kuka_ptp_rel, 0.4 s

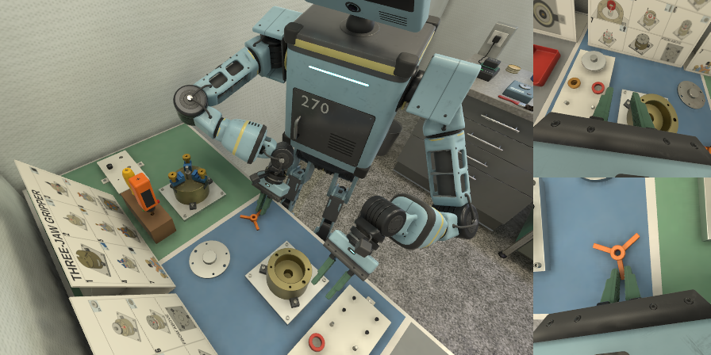R joints 84 22 -114 123 38 -86 -61, 336 -77 16, 42 -6 -90, -12 -99 0, 10. L joints 35 35 -29 119 -154 73 27, 522 206 151, 74 -21 -64, -27 -96 0, 32. Torso joints 509. Base. Camera 814 197 771, -60 -33 -73, -53 84 5

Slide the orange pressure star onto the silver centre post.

R: PTP_REL {A1 1.14, A2 0.46, A3 0.90, A4 1.53, A5 1.39, A6 -0.96, A7 -0.10}
R: GRIP(0.0)
